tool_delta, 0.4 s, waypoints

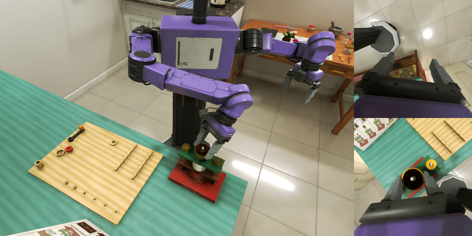R 103 556 428, -43 87 -26, -52 0 86, 55. L 510 502 685, 0 100 0, 50 0 -87, 94. Base. Camera 1553, 1 69 72, 100 -2 0

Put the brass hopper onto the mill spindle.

R496500507500500500490 L499500500500501499500 B499500500
